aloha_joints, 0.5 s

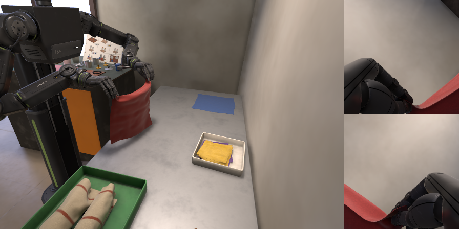R joints -1 40 -37 140 -35 -65 62, 451 -158 1073, 67 -1 -74, 74 -2 67, 0, tips 11 37 105, 17 44 106, 2 39 106, -11 38 102, -23 40 92. L joints 54 52 -84 124 -22 -43 88, 514 65 1076, 59 -33 -74, -65 36 -67, 0, tips 10 -34 105, 17 -40 105, 2 -38 105, -11 -38 102, -23 -40 92. Torso joints 852. Base. Camera 858 -811 1383, -21 85 -48, 97 25 3
[0.937, 0.911, -1.463, 2.167, -0.386, -0.755, 1.533, 0.00, 0.010, -0.034, 0.105, 0.017, -0.040, 0.105, 0.002, -0.038, 0.105, -0.011, -0.038, 0.102, -0.023, -0.040, 0.092, -0.014, 0.692, -0.640, 2.443, -0.605, -1.128, 1.089, 0.00, 0.011, 0.037, 0.105, 0.017, 0.044, 0.106, 0.002, 0.039, 0.106, -0.011, 0.038, 0.102, -0.023, 0.040, 0.092, 0.852, 0.000, 0.000, 0.000]

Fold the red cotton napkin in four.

[1.143, 0.723, -1.518, 1.942, -0.170, -0.641, 1.456, 0.00, 0.016, -0.059, 0.093, 0.016, -0.026, 0.098, 0.004, -0.031, 0.101, -0.011, -0.038, 0.102, -0.023, -0.040, 0.092, 0.069, 0.729, -0.527, 2.411, -0.450, -1.192, 1.105, 0.00, 0.015, 0.063, 0.093, 0.016, 0.027, 0.099, 0.004, 0.031, 0.101, -0.011, 0.038, 0.102, -0.023, 0.041, 0.092, 0.852, 0.000, 0.000, 0.000]
